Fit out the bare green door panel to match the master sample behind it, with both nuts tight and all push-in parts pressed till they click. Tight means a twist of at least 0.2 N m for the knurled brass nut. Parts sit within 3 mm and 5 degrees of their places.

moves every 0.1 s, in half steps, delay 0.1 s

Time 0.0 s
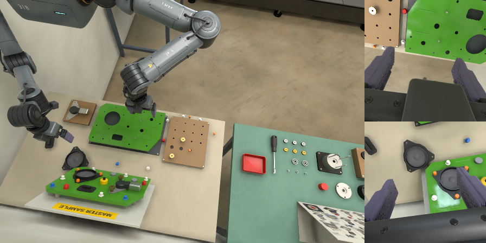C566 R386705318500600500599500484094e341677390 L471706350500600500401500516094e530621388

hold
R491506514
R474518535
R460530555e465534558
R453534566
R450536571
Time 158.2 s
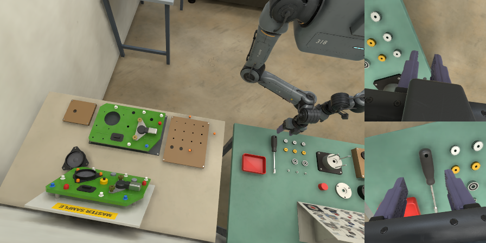C566 R661754345499600500599501483060e602690404 L704750365500600500563500578023e773668406

R501564488
R501572486
R502562492
R500544498
R500524498
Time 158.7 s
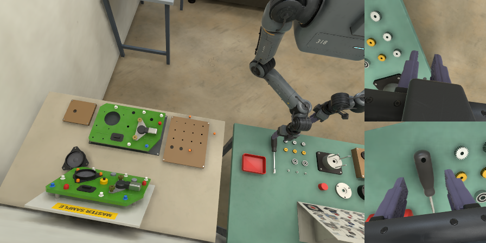C566 R661769343500600500599500483060e613689410 L704750366500600500563500577023e773668406

R498508498500500498500
hold
R500500502500500500500
hold
R500500500
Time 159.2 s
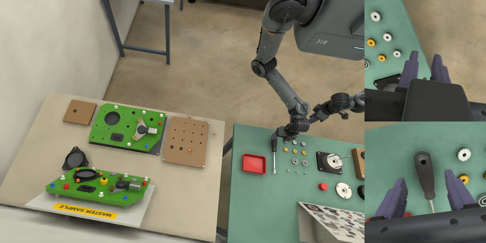C566 R661771343500600500599500483060e615688411 L704750366500600500563500577023e773668406

Re493502496
R500500498e483504494
Re481504494
R498510500
R500522500
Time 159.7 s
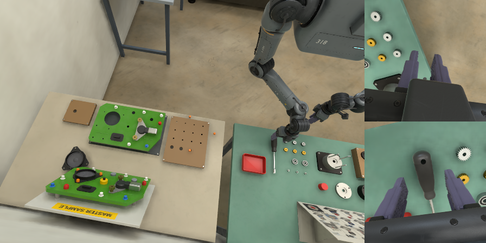C566 R661772343500600500599500483060e613689410 L704750366500600500563500577023e773668406

R502536500
R500546500
R498542500
R500530500e504498491
R500520500e495500493
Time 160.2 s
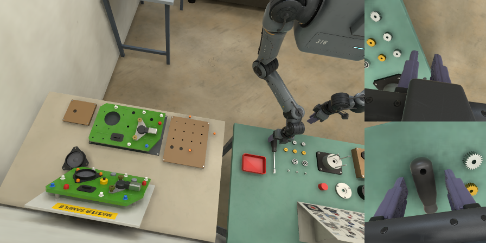C566 R661782343500600500599500483060e617688409 L704750366500600500563500578023e773668406

R500512500e495502495
R500506502
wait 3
R500500500500500500460
R500500500500500500460
R500500500500500500460
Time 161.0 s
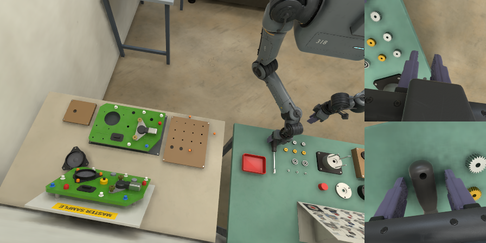C566 R661784343500600500599500483060e616688408 L704750366500600500563500577023e773668406

hold
R500500500500500500460
R500500500500500500460
hold
hold
R500496500
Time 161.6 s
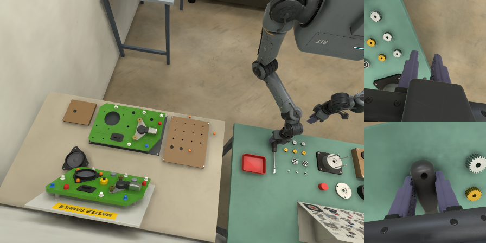C566 R661784343500600500599500483033e616688408 L704750366500600500563500577023e773668406

R500488500
R500476500
R500462500
R500442500
R500424498
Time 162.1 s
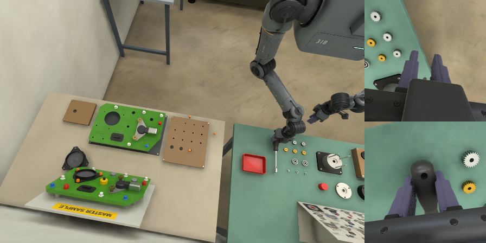C566 R661777343500600500599500483033e614689409 L704750366500600500563500577023e773668406

R500416498
R500414500
R500430500
R500466500
hold
